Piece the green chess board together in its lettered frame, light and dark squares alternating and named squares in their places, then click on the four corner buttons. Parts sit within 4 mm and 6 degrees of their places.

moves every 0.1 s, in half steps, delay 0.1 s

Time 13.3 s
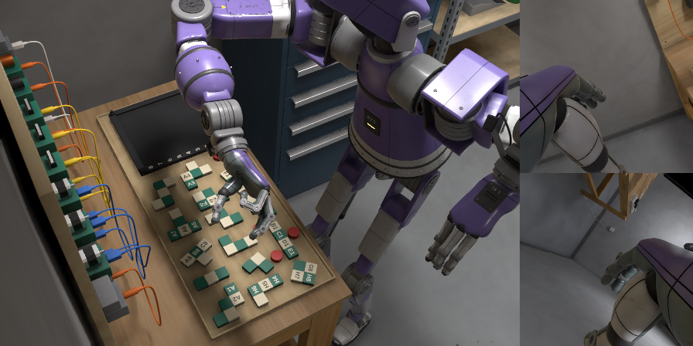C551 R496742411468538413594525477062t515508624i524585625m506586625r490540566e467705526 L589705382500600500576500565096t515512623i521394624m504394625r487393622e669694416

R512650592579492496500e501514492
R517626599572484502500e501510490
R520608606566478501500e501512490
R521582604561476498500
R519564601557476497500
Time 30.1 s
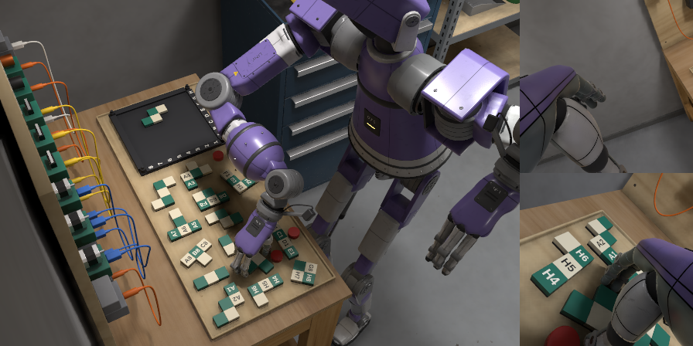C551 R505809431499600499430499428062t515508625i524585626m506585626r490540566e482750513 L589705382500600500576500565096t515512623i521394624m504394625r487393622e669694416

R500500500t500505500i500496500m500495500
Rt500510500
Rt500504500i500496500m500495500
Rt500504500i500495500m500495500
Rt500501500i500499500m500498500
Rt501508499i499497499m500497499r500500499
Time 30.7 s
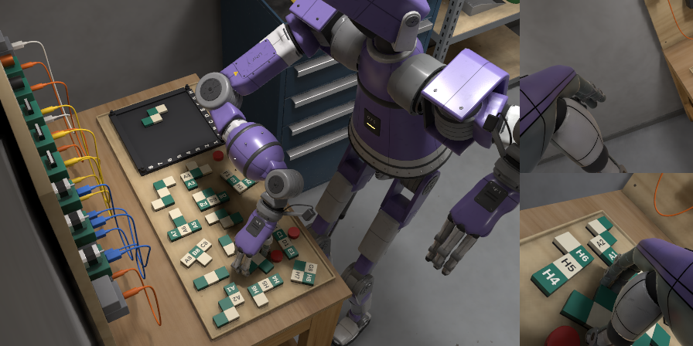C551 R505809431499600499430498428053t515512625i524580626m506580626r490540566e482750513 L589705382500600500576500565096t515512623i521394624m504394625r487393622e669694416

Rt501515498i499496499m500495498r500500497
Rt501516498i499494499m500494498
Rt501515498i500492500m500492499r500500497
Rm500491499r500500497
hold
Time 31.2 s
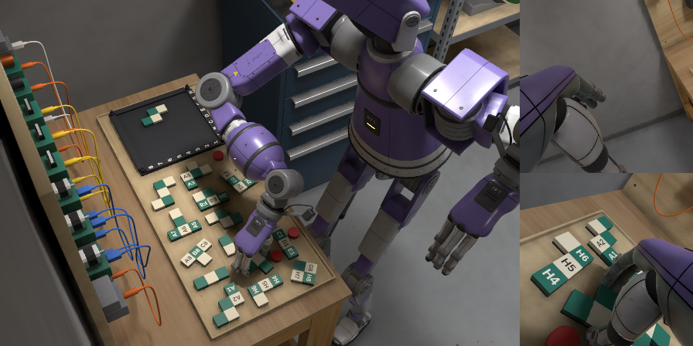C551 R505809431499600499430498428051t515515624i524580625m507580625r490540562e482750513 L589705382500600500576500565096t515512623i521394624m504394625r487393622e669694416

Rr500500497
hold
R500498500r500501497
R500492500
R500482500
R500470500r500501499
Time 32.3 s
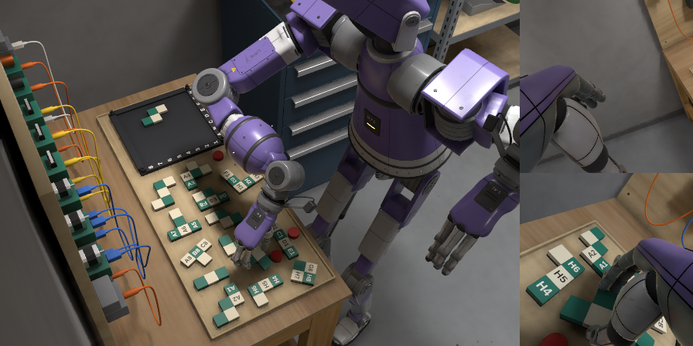C551 R505801431499600499430498428047t515516624i524575625m507581626r490543556e480746512 L589705382500600500576500565096t515512623i521394624m504394625r487393622e669694416

hold
hold
R496492503493500495500
R489484507481500487500
R480482512468500480500
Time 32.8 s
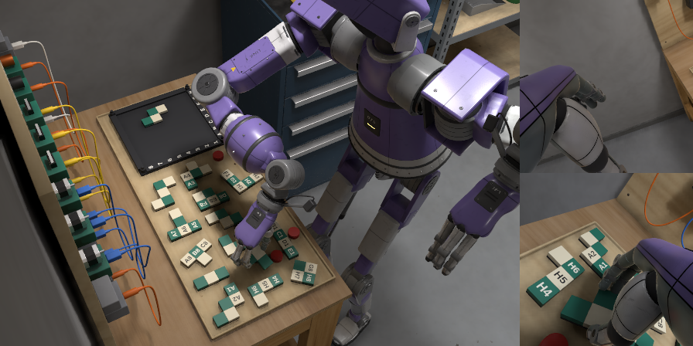C551 R505800431500600497430498428047t515516624i524576625m505581625r490543556e479746513 L589705382500600500576500565096t515512623i521394624m504394625r487393622e669694416

R476486515461500475500
R480504513465500477500
R485524510474500482500
R493536505487500490500e506512533
R498534502
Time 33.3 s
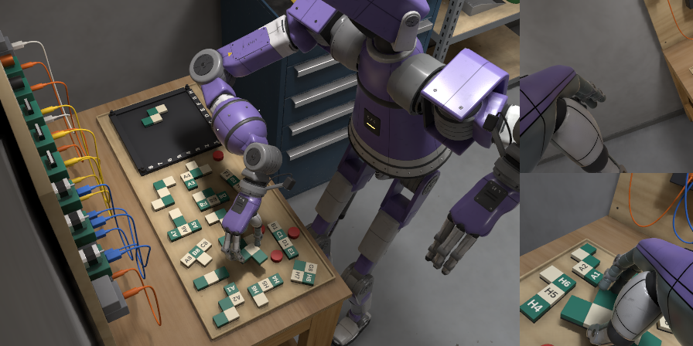C551 R501800434519593469429491430046t515517624i524575625m505580625r490543556e478749535 L589705383500600500576500565096t515512623i521394624m504394625r487393622e669694416

R500530500
R500530500
R502522500t499514498i499497500m501488498
R500514500
hold
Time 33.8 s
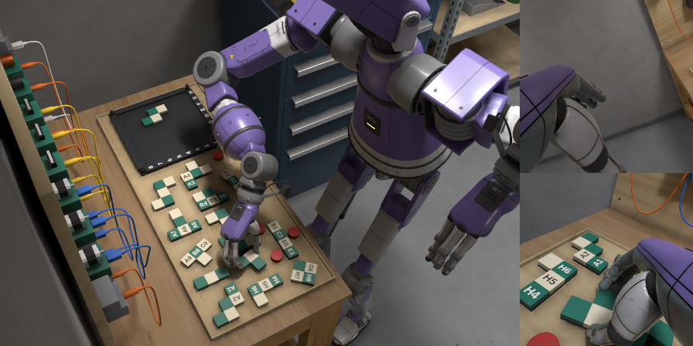C551 R501807434519593468429491430045t515518624i524575625m506580625r490543556e479752535 L589705382500600500576500565096t515512623i521394624m504394625r487393622e669694416

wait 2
Rt500507499i500499500m500494499
Rt500499500i500501500m499500500
Rm500501500
Rt500498500i500502500m500502500
Rt500498500i500503500m501502500
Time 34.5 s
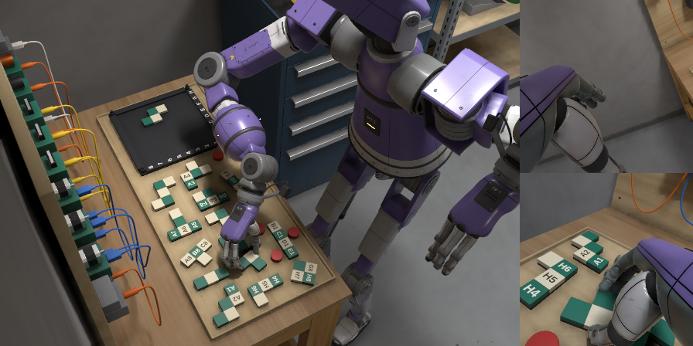C551 R501808433519593468429491430047t514516624i523575625m506581626r490543556e480752535 L589705382500600500576500565096t515512623i521394624m504394625r487393622e669694416

Rt500497500i500504500m500503500
Rt500491500i500510501m500507500r500498504
Rr500499505
Rt501494500i500507500m500502499r500499505
Rr500499506
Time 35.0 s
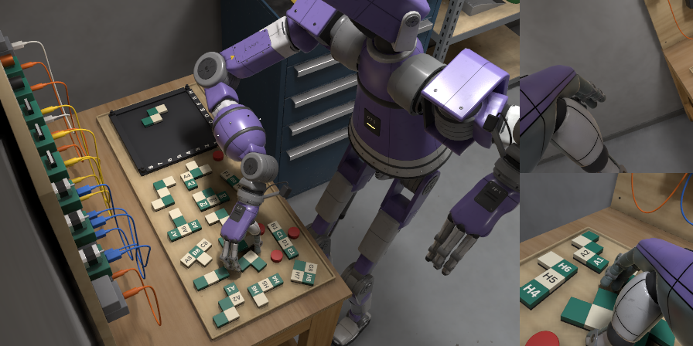C551 R501808433519593468429491430065t514507624i523585626m507589626r490542560e480752535 L589705382500600500576500565096t515512623i521394624m504394625r487393622e669694416

Rm500499500
Rr500499504
R500498500
R500492500
R500484500
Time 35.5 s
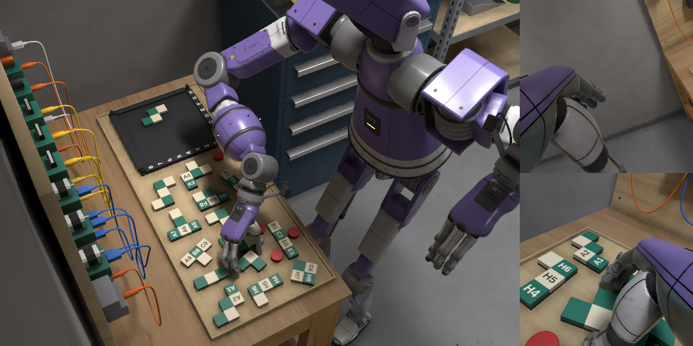C551 R501807433519593468429491430066t515506624i523587625m506588626r490540566e479752535 L589705382500600500576500565096t515512623i521394624m504394625r487393622e669694416

R500476500
R500478500
hold
hold
hold
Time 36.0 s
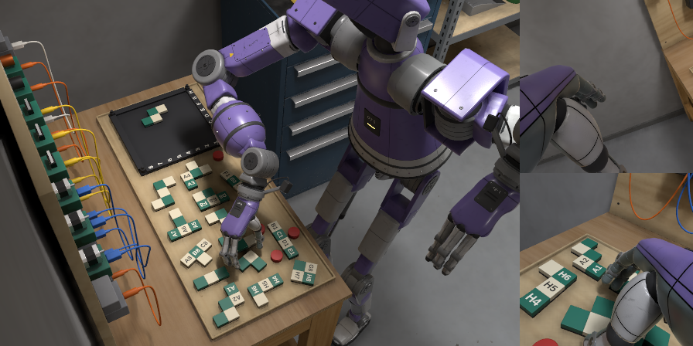C551 R501803433519593468429491430066t515506624i523587625m506588626r490540566e478750535 L589705382500600500576500565096t515512623i521394624m504394625r487393622e669694416

R500478498506500503500t500503500i500498500m500499499
R501460496515500510500t500508500i500496500m500496499r500500499e484472466
R503482490539500523500t500503500i500498500m500499500r499500500e491470416
R508514487558500534500t500499500m500499500r500500501e508478378
R506518489545500526500t500497500r500500501
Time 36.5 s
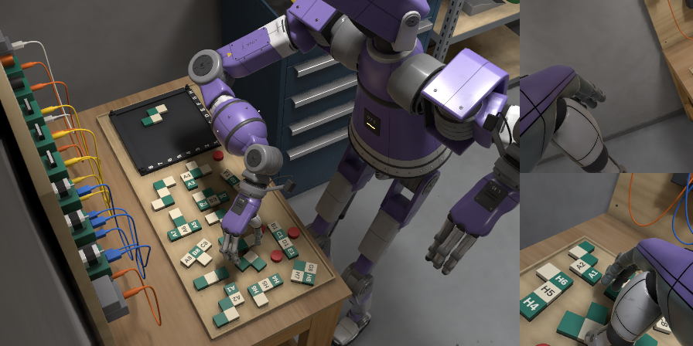C551 R501800433508599486430496429059t515511624i523584625m506586625r490540566e477746520 L589705383500600500576500565096t515512623i521394624m504394625r487393622e669694416

R503506496
hold
hold
R500512500500500502500
R502522500499500504500
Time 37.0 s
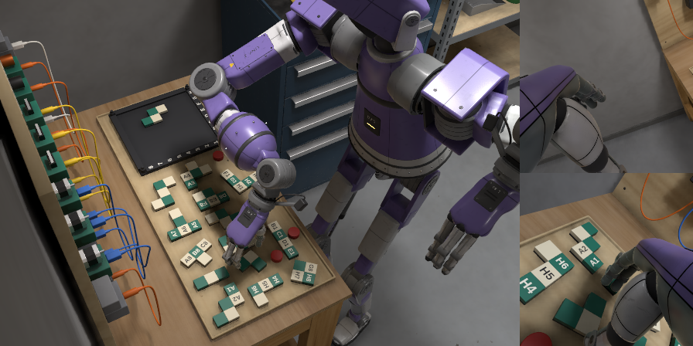C551 R501801433500600500430500429061t515509624i523585625m506585625r490540566e479746515 L589705383500600500576500565096t515512623i521394624m504394625r487393622e669694416

R502528502
R500526502
R500522502
R500516500
hold
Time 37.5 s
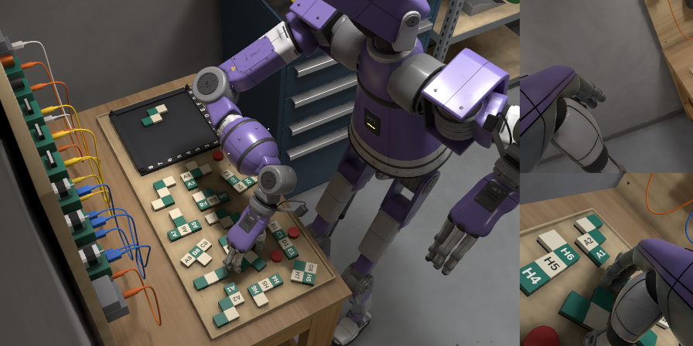C551 R501808433499600500430499429061t515508624i523585625m506585625r490540566e480749516 L589705383500600500576500565096t515512623i521394624m504394625r487393622e669694416

hold
R500500500
hold
Rt500503500i500497500m500497500
Rt500505500i500495500m500495500
Rt500505500i500495500
Rt500505500i500495500m500495500
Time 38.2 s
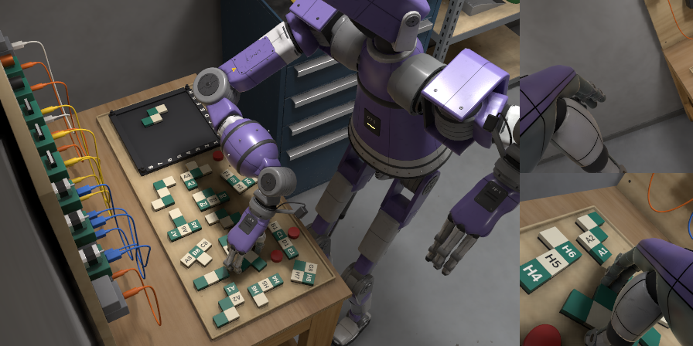C551 R501808433499600500430499429054t515512624i523581625m506581625r490540566e480749516 L589705382500600500576500565096t515512623i521394624m504394625r487393622e669694416

Rt500499500i501500500m500495500
Rt500501500i500499500m500500501
Rt500507500i500497500m500499500r500500499
Rt501514499i499494500m500497499r500500497
Rt501516498i499493499m500494498
Rt501514498r500500497
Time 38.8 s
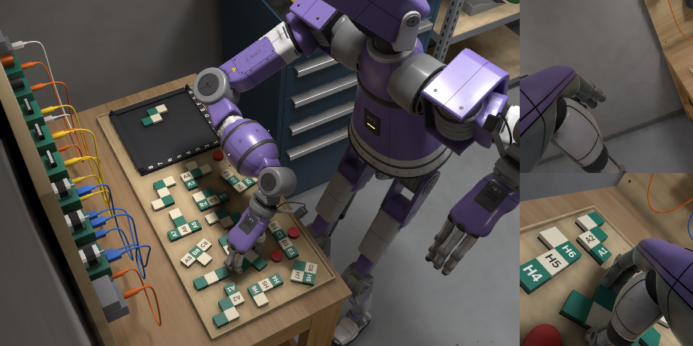C551 R501808433499600500430499429051t515514624i523580625m507580625r490540564e480749516 L589705382500600500576500565096t515512623i521394624m504394625r487393622e669694416

Rt501515498i500491499m500492499r500500497
hold
Rr500500497
hold
R500494500r500501497
R500486500
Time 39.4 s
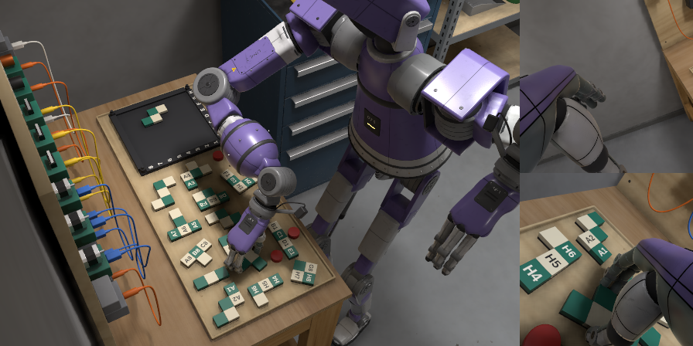C551 R501808433499600500430499429051t515514624i524579625m507579625r490540560e480749516 L589705382500600500576500565096t515512623i521394624m504394625r487393622e669694416

R500476500
R500468500r500501498e490482497
R500468500e490480497
R500476500
R500486500
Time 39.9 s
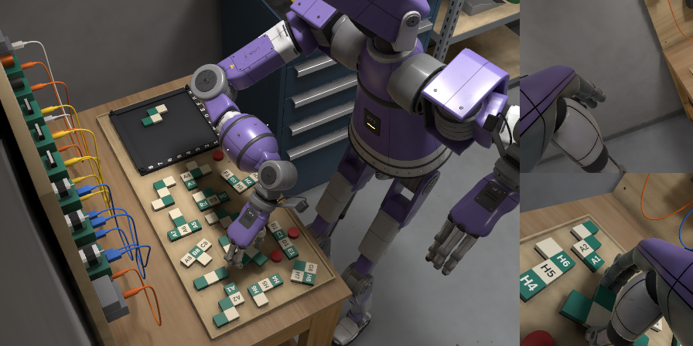C551 R501802433498600499430499429051t515514624i524579625m507579625r490542556e478745515 L589705382500600500576500565096t515512623i521394624m504394625r487393622e669694416

hold
hold
hold
R494498511500506500500
R486494528500512500500
R475490555500522500500
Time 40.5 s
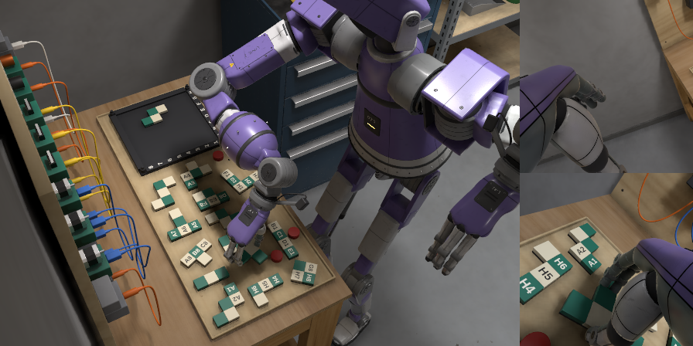C551 R500800435499600500428499431051t515514624i524579625m507579625r490542556e478745517 L589705382500600500576500565096t515512623i521394624m504394625r487393622e669694416

R463488578500532500500e484496556
R455490599500542500500e484492573
R449492612502548498500e487492583
R446494618502550498500e492490590
R446500620502550500500e496488592
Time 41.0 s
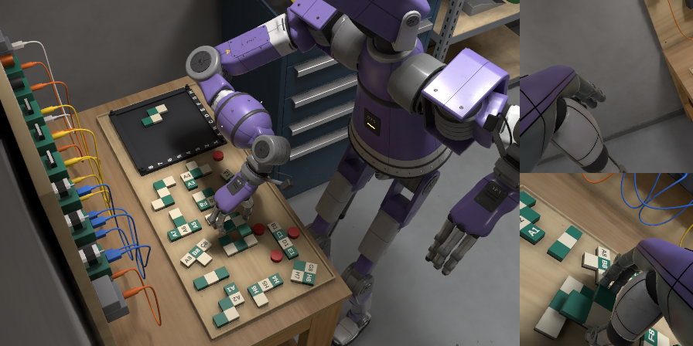C551 R489797459499600500409499459051t515514624i524579625m507579625r490542556e475743537 L589705382500600500576500565096t515512623i521394624m504394625r487393622e669694416

R444500620500550500500e502482593
R444502620502552500500e506476594
R443500622502552500500e510470592
R446500618502550500500e512462588
R446502618502550498500
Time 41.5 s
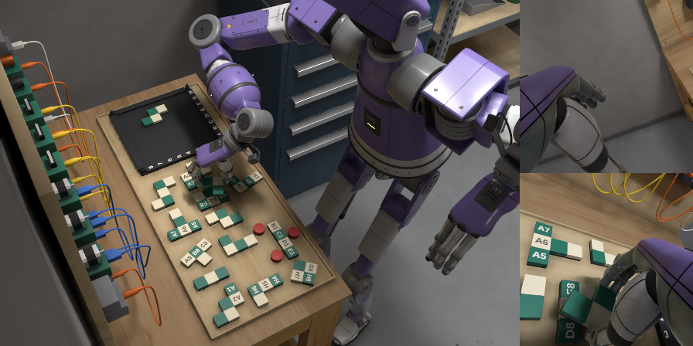C551 R475797490499600500400499504051t515514624i524579625m507579625r490542556e477736562 L589705382500600500576500565096t515512623i521394624m504394625r487393622e669694416

R444500620500552500500
R444502620500552500500
R443500622502552500500
R444498620502550500500
R446498618500550500500
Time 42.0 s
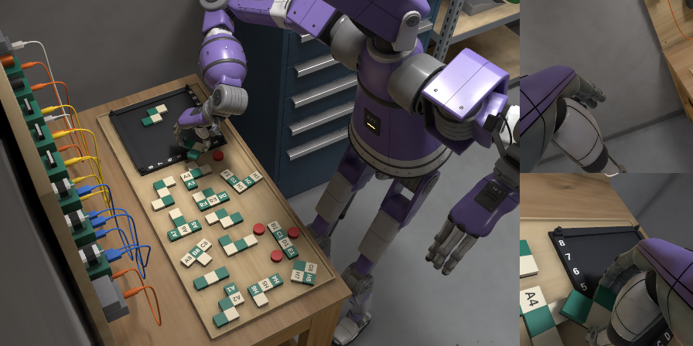C551 R460797522500600501413500549051t515514624i524579625m507579625r490542556e484723582 L589705383500600500576500565096t515512623i521394624m504394625r487393622e669694416

R443500622500550500500
R446502618500550500500
R452508605500544500500
R458512591500538500500
R469516565502528500500
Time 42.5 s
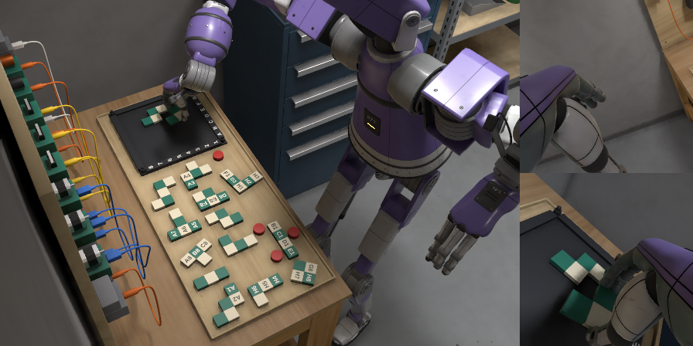C551 R447799552500600500442501581051t515514624i524579625m507579625r490542556e490713591 L589705383500600500576500565096t515512623i521394624m504394625r487393622e669694416

R481518540502518500500
R491516519
R497510506500502500500
hold
hold
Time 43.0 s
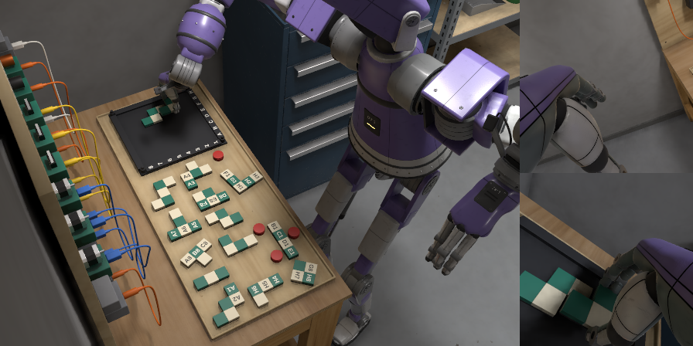C551 R443802560501600500452500587051t515514624i524579625m507579625r490542556e490713590 L589705382500600500576500565096t515512623i521394624m504394625r487393622e669694416

hold
R502502498
R503502496500500502500
R502504498
R500504500
R500506500
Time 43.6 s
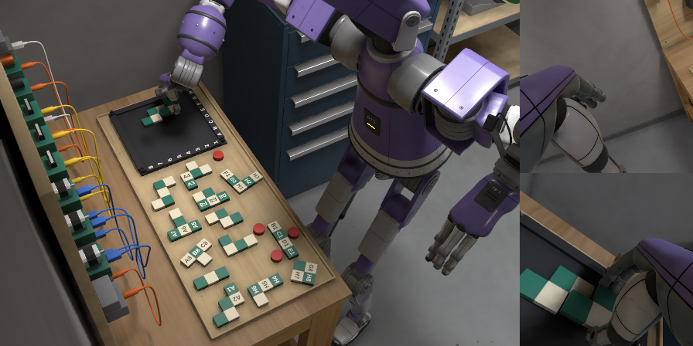C551 R444803559500600500452500587051t515514624i524579625m507579625r490542556e489714590 L589705382500600500576500565096t515512623i521394624m504394625r487393622e669694416

R500510500
R500512500t502515498i499492499m499492498r500501499
R500510500
R498510500
R498510500
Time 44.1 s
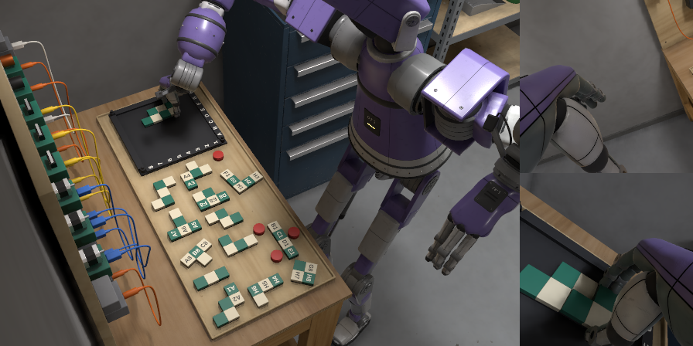C551 R443806559500600500452500587050t516514624i524579625m506579625r490543555e489715589 L589705382500600500576500565096t515512623i521394624m504394625r487393622e669694416

R500508500
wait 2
Rt500512499i499494500m500495499
Rt500504500i500498500m500498500
Rt500499500i500501500m500501500
Rt500499500i500501500m500501500
Rt500498500i500502500m500502500
Rt500498500i500502500m500502500
Rt500496500i500504500m500504500r500499502
Rt499497500m500504500r500499505
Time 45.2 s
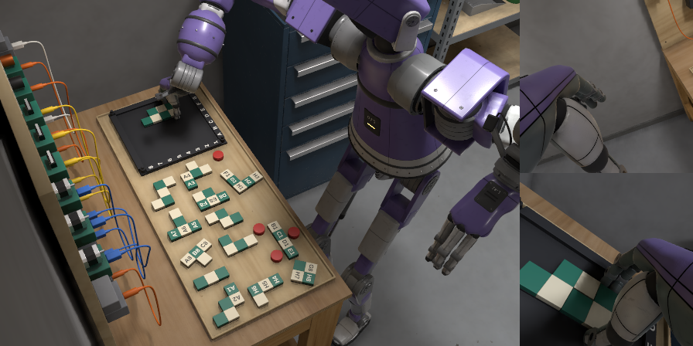C551 R443807559500600500451500587057t516510625i524582625m506582625r490543555e489716589 L589705382500600500576500565096t515512623i521394624m504394625r487393622e669694416

Rr500497506
Rt499500500i500501500r500498507
Rr500499505
Rr500500504
hold
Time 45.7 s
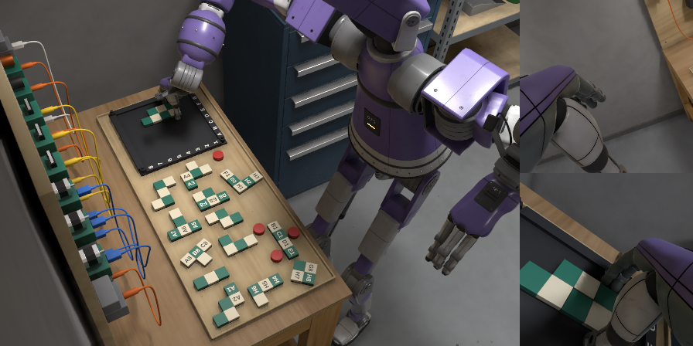C551 R443807559500600500451500587062t515508625i524585625m506585625r490540564e489716589 L589705382500600500576500565096t515512623i521394624m504394625r487393622e669694416

R500496500
R500490500
R500484500
R500480500
R500486500
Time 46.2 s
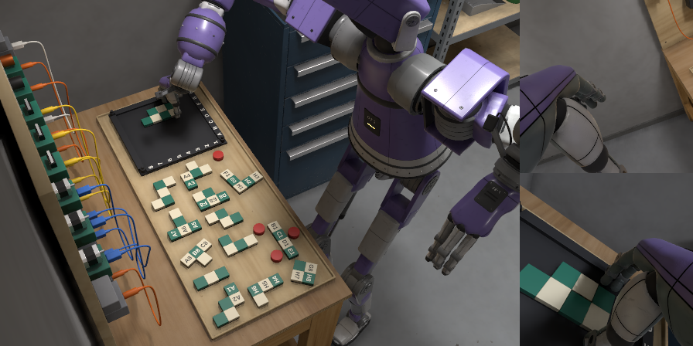C551 R443805559500600500452500587062t515508625i524585625m506585625r490540566e489715590 L589705382500600500576500565096t515512623i521394624m504394625r487393622e669694416

hold
hold
R500494498500498500500
R501488494500496500500
R507482481500486500500
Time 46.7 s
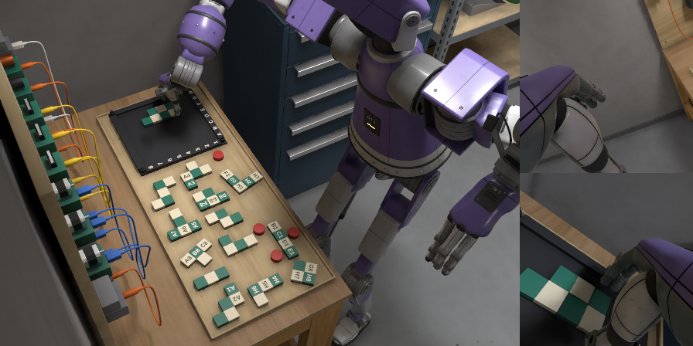C551 R444802559500600500450500587062t515508625i524585625m506585625r490540566e490713590 L589705382500600500576500565096t515512623i521394624m504394625r487393622e669694416

R515478466500474500500
R524478445500456500500
R530484429500444500500
R535492418500436500500
R536498412500432500500
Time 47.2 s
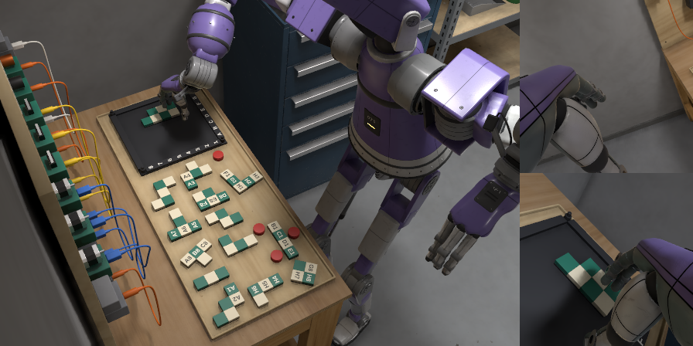C551 R450797543500600500420500559062t515508625i524585625m506585625r490540566e490712591 L589705382500600500576500565096t515512623i521394624m504394625r487393622e669694416

R536500414500432500500
R536502414500432500500
R536502414500432500500
R536500412498430498500
R536500412498430498500
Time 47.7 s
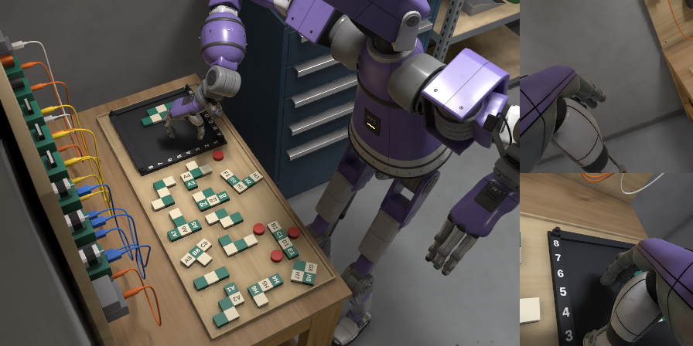C551 R459797520500600501400500500062t515508625i524585625m506585625r490540566e488717588 L589705382500600500576500565096t515512623i521394624m504394625r487393622e669694416

R536500414498432500500e486514482
R536500414498432500500
R534498412498432500500
R536500412500432500500
R536500414500432500500
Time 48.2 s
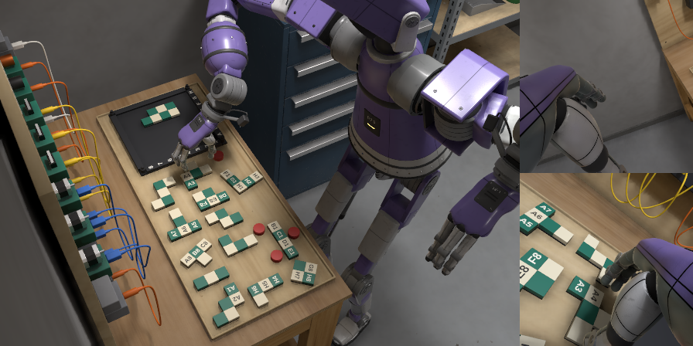C551 R468797497500600501419500441062t515508625i524585625m506585625r490540566e484722582 L589705382500600500576500565096t515512623i521394624m504394625r487393622e669695416

R536500412498432500500
R536500414498432500500
R536500412500430500500
R536500412500430498500
R536500414500432498500
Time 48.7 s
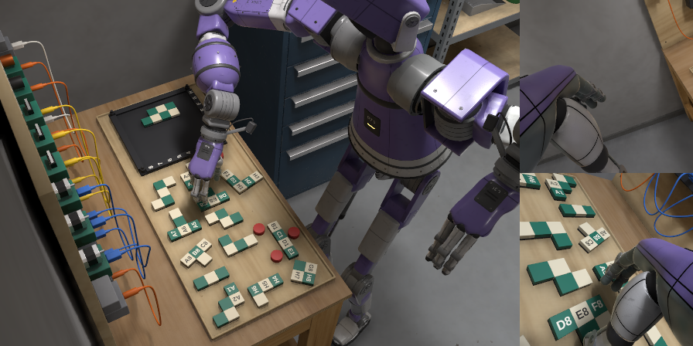C551 R478797474500600501470500405062t515508625i524585625m506585625r490540566e477729569 L589705383500600500576500565096t515512623i521394624m504394625r487393622e669695416

R535502416498432500500e471506417
R536506412498430500500
R534510414500432500500
R531514421500438500500
R527514431500446500500
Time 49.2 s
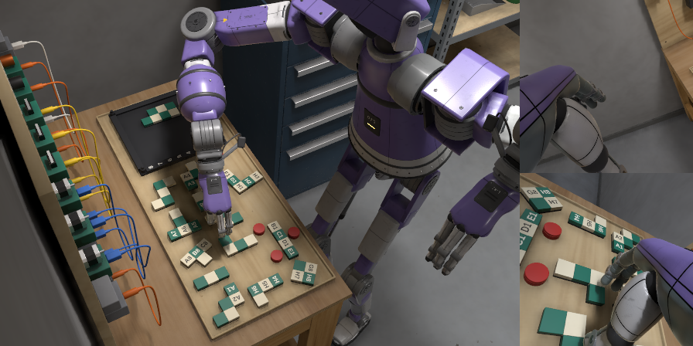C551 R487800451500600501530501405062t515508625i524585625m506585625r490540566e470731544 L589705382500600500576500565096t515512623i521394624m504394625r487393622e669694416

R520512452498462500500
R514508472498476500500
hold
hold
R500500500
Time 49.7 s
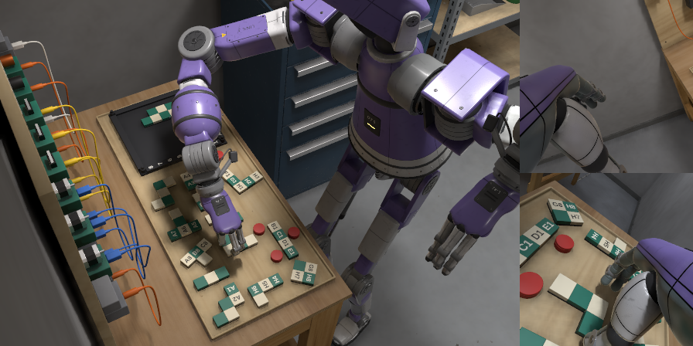C551 R490801444500600500548500412062t515508625i524585625m506585625r490540566e470733535 L589705383500600500576500565096t515512623i521394624m504394625r487393622e669694416

hold
R500502500
R500512502
R500522502498498500500
R500526500
R500524498
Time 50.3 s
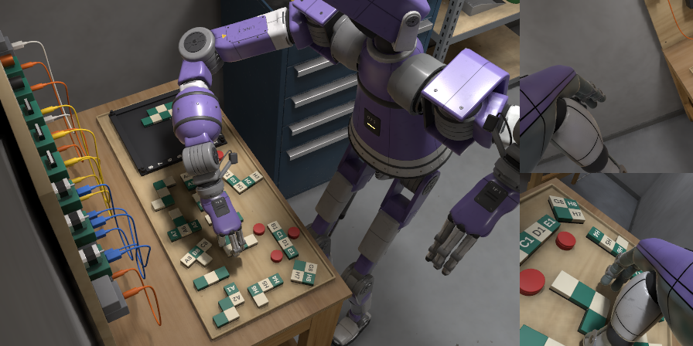C551 R490804444500600499549499413062t515508625i524585625m506585625r490540566e471735535 L589705382500600500576500565096t515512623i521394624m504394625r487393622e669694416

R500522500
R500518502
hold
hold
hold
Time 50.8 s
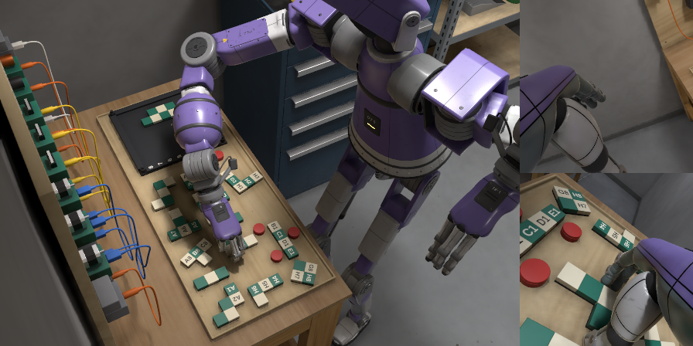C551 R490809444500600499549499413062t515508625i524585625m506585625r490540566e472737534 L589705382500600500576500565096t515512623i521394624m504394625r487393622e669694416

Rt500505500i500495500m500495500
Rt500510500
Rt500504500i500495500m500495500
Rt500499500i500495500m500495500
Rt500502500i500498500m500498500
Rt500510499i500497500m500497500r500500498
